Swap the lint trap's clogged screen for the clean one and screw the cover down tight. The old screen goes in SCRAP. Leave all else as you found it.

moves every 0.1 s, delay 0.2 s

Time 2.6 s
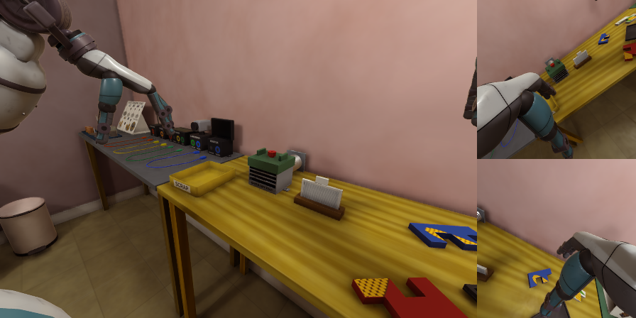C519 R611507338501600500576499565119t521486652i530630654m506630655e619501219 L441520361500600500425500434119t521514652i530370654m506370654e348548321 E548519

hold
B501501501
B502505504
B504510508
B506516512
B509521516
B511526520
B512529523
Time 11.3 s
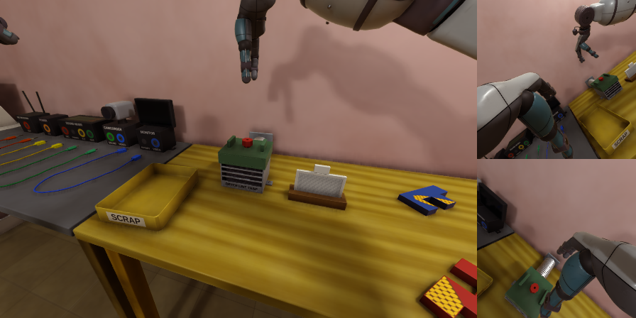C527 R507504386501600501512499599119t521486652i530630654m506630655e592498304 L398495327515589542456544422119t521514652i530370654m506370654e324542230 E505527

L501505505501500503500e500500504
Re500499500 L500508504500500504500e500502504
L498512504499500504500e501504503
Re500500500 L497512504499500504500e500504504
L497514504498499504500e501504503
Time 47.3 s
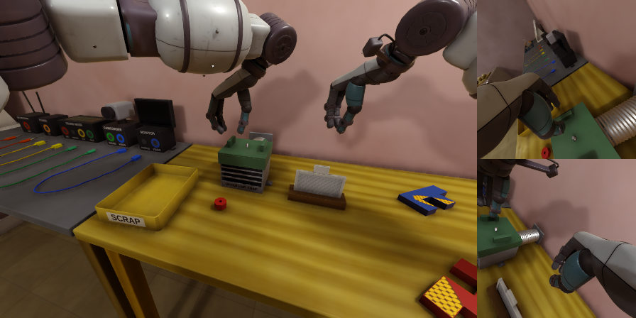C527 R568535375499599510485490598014t522541653i530575654m506576654e647529268 L495542392500600499594499467036t522470653i530414655m506414654e425489320 E505527

hold
hold
hold
hold
L499500500
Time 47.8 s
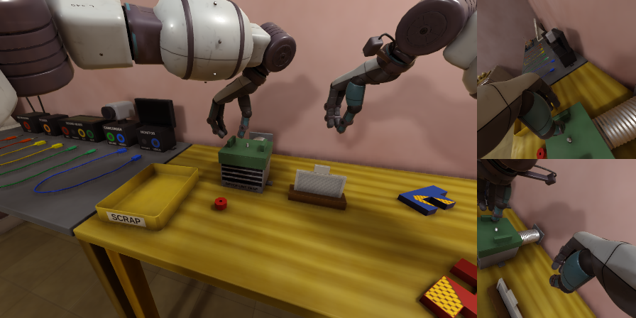C527 R568534375499599510485490598014t522541653i530575654m506576654e647529268 L495545393500600500595500468036t522470653i530414655m506414654e426491321 E505527

hold
hold
hold
L500504500t500497500i500504500m500503500
L500508500t500496500i500505500m500504500
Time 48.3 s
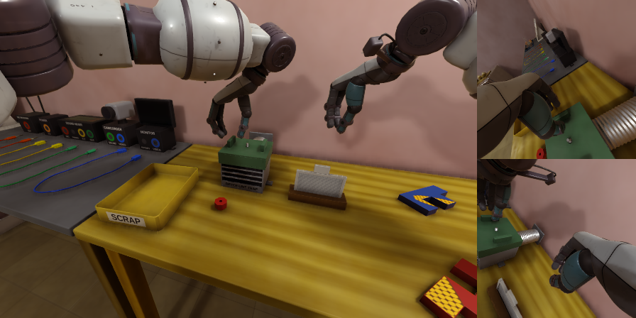C527 R568534375499599510485490598014t522541653i530575654m506576654e647529268 L495545393500600500595500468036t522470653i530414655m506414654e426491321 E505527

L500511500t500496500i500505500m500504500
L500511500t500496500i500505500m500504500
L500509500t500496500i500505500m500504500
L500506500i500505500m500504500
Lt499496500i500505500m500504500
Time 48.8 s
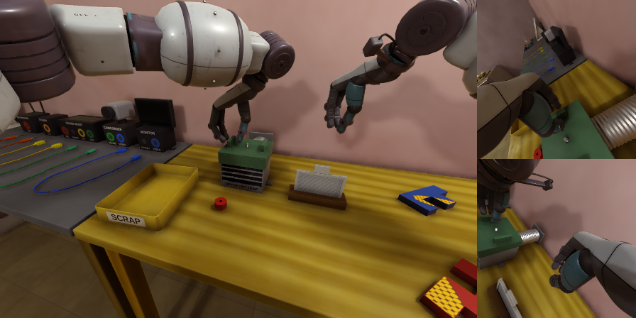C527 R568534375499599510485490598014t522541653i530575654m506576654e647529268 L495550393500600500595500468025t522465653i530420655m506419654e425493322 E505527

Lt499496500i500505500m500504500
L500500500t500496500i500506500m500504500
Lt500496500i500506500m500504500
Lt500496500i500506500m500504500
Lt500496500i500501499m500504500
